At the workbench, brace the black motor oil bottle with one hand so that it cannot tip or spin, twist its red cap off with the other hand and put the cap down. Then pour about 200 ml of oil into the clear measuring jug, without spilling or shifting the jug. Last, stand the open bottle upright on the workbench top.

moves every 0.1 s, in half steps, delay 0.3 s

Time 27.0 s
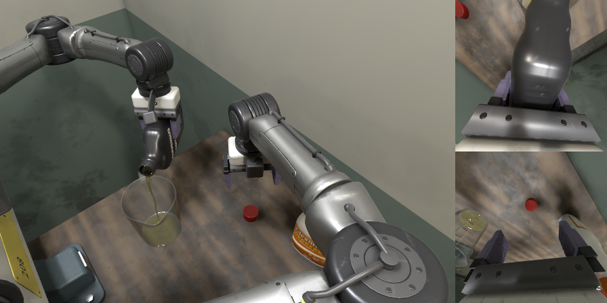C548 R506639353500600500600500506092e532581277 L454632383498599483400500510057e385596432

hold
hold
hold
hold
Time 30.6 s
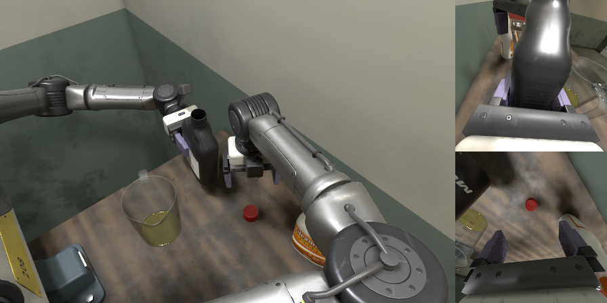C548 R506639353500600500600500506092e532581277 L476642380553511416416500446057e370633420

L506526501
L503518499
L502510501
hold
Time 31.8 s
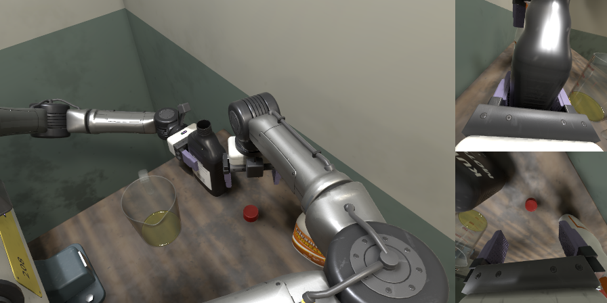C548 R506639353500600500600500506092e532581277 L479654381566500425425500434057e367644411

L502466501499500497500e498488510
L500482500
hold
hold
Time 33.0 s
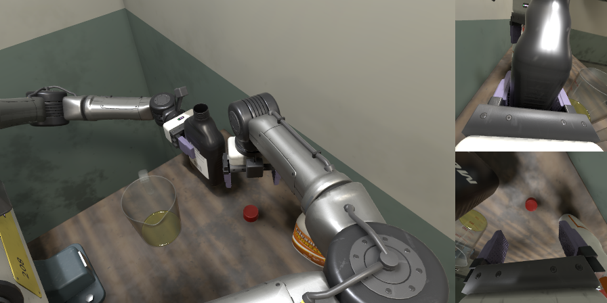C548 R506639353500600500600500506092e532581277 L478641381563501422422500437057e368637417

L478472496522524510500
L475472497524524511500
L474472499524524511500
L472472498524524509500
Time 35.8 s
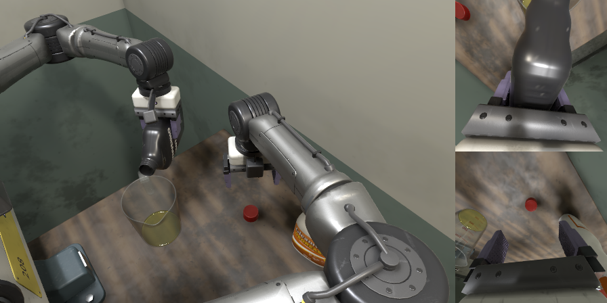C548 R506639353500600500600500506092e532581277 L454632383499598482400501510057e385595433

L502494501
hold
hold
hold
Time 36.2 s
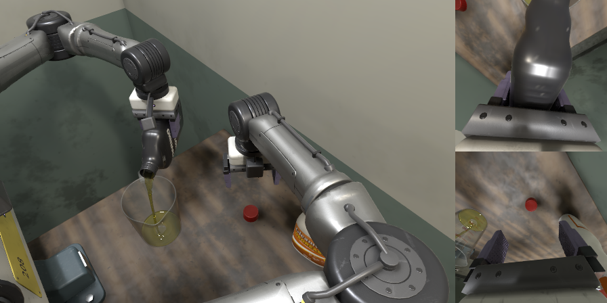C548 R506639353500600500600500506092e532581277 L454631383500600493400500509057e387593432

hold
hold
hold
hold
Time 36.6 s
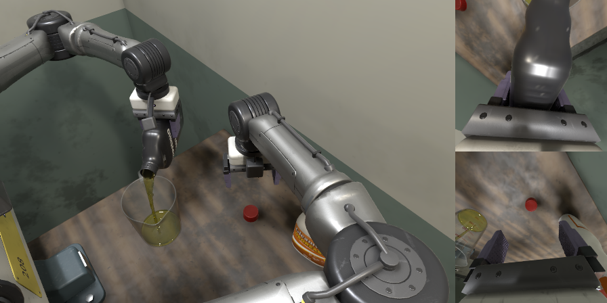C548 R506639353500600500600500506092e532581277 L454630383499600493400500510057e387593432

hold
hold
hold
hold
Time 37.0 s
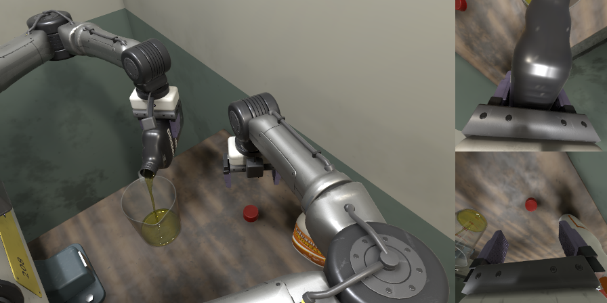C548 R506639353500600500600500506092e532581277 L454630383499600493400500510057e387593432

L500492500507500499500
L500488500512500499500
hold
hold
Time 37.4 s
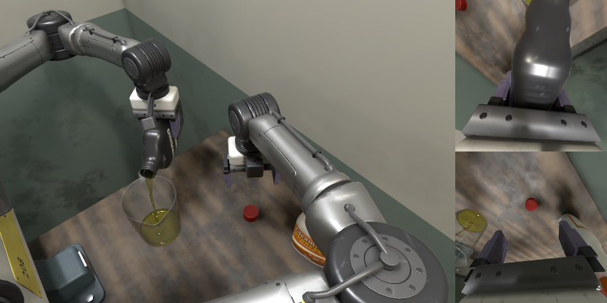C548 R506639353500600500600500506092e532581277 L454630383499600493400500510057e387593432

hold
hold
hold
hold
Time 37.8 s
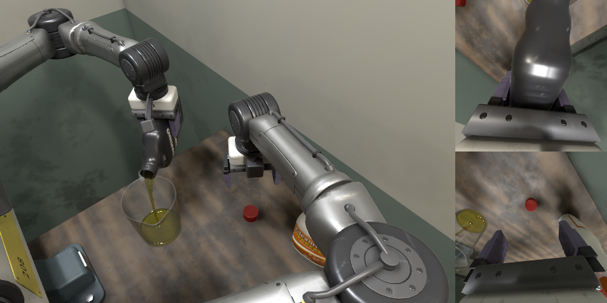C548 R506639353500600500600500506092e532581277 L454629383500600498400500510057e388591432

hold
hold
hold
hold
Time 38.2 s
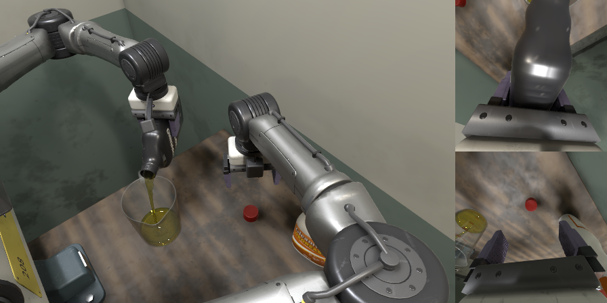C548 R506639353500600500600500506092e532581277 L454629383500600498400500510057e388591432

hold
hold
hold
hold
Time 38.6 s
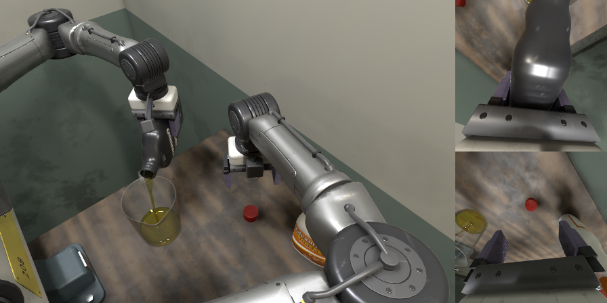C548 R506639353500600500600500506092e532581277 L454629383500600498400500510057e388591432

hold
L500498500
L500504500486500502500
L499512502472500503500
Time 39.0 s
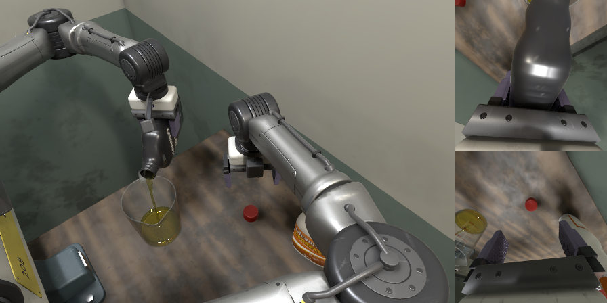C548 R506639353500600500600500506092e532581277 L454629383500600498400500510057e388591432

L499512502463500503500
L500506500463500503500
L500494496463500503500
L501484494463500503500
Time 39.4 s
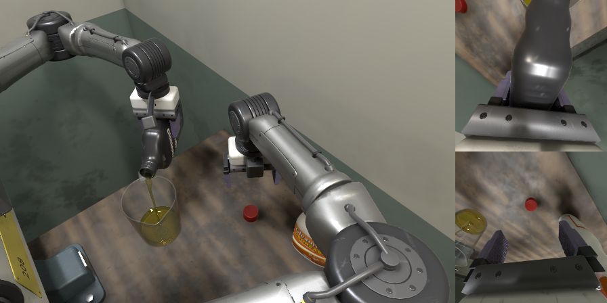C548 R506639353500600500600500506092e532581277 L454631383499599488400500510057e386594433

L500480491465500504500
L499482488465500504500
L499484484463500503500
L501482483463498503500
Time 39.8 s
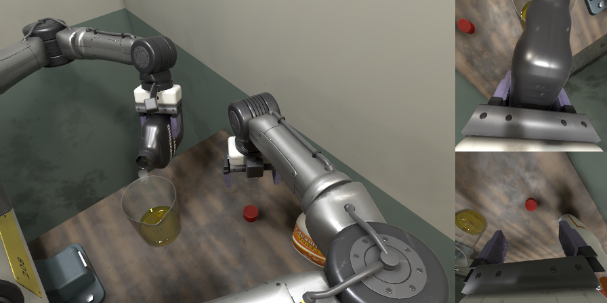C548 R506639353500600500600500506092e532581277 L454631382497592461400500510057e381598433

L510480489466494502500
L520478496468488503500
L527484499471480502500
L530494501471474500500
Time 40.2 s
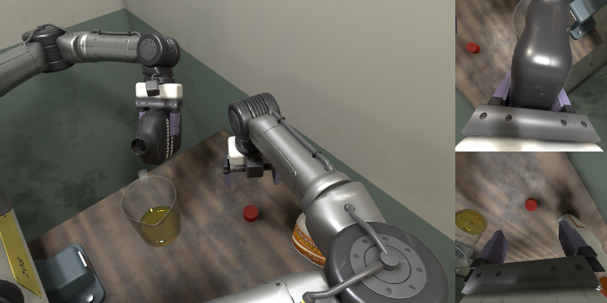C548 R506639353500600500600500506092e532581277 L454627379495578438400500509057e379602432

L530502503472474498500
L531508504472474498500e487524494
L532514502473474496500e485526493
L532522502474474495500
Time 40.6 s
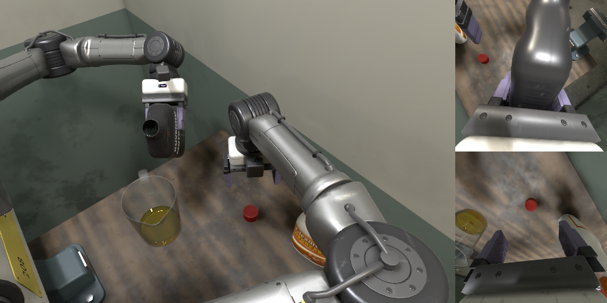C548 R506639353500600500600500506092e532581277 L459625378503562422400500496057e378606431

L531528504473474492500
L531530504473474492500
L531534504473474492500
L531538504474474490500
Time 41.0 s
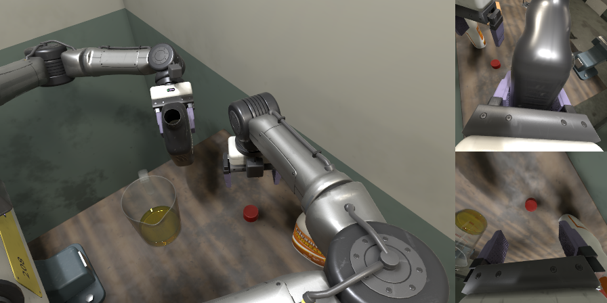C548 R506639353500600500600500506092e532581277 L466628379520545413403500477057e375613429

L529542505475474488500
L524544505475474486500
L522544504475474486500
L520546505478474485500
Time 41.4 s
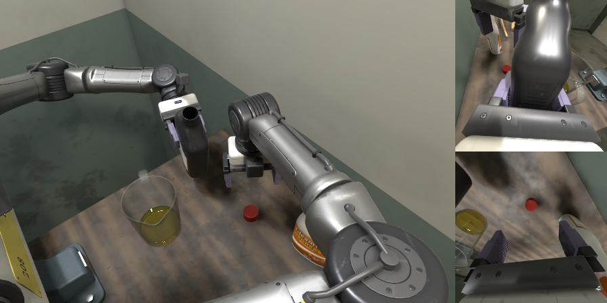C548 R506639353500600500600500506092e532581277 L472635379539526412409500459057e373623425

L516544503484476488500
L512540503488478492500
L508532502494486495500
L504526502
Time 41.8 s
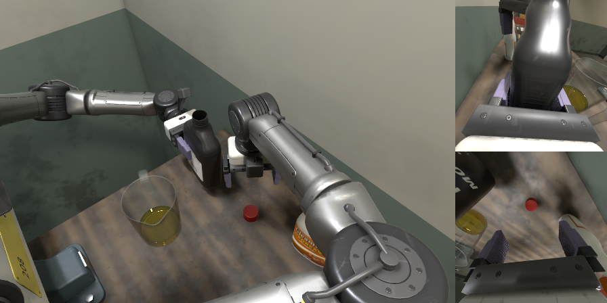C548 R506639353500600500600500506092e532581277 L477645380557507418418500443057e369636418

L502518501500498500500
L502510501
hold
hold
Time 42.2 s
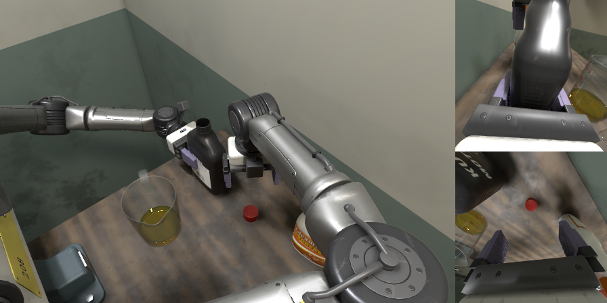C548 R506639353500600500600500506092e532581277 L479653381566500425425500434057e367643412

L501502498
hold
L501504498500500500523
hold
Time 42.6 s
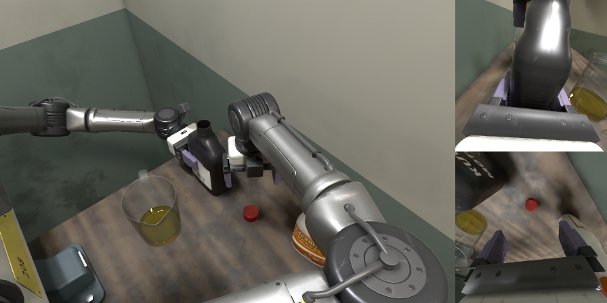C548 R506639353500600500600500506092e532581277 L479654381566500425425500434057e368643412

hold
hold
hold
hold
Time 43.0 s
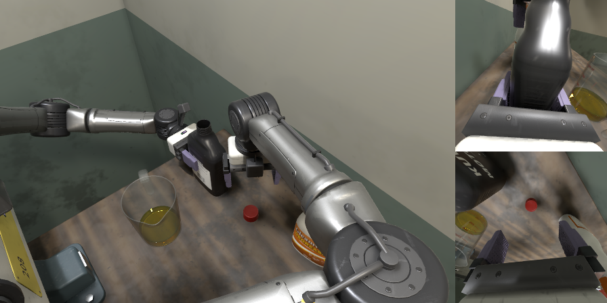C548 R506639354500600500600500506092e532581277 L479654381566499425425500434057e368644412

hold
hold
L499500502
L491498509
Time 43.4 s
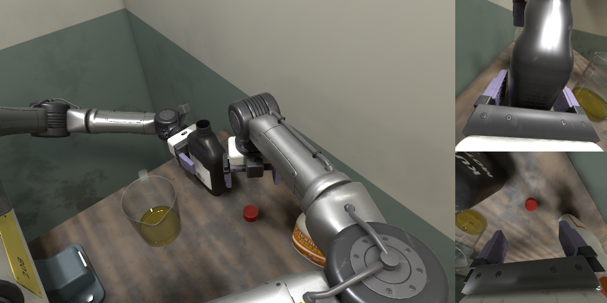C548 R506639353500600500600500506092e532581277 L479654381566499425425500434080e368644412

L483498518500500500510
L469496534
L458494549500500500514e462494502
L449484558
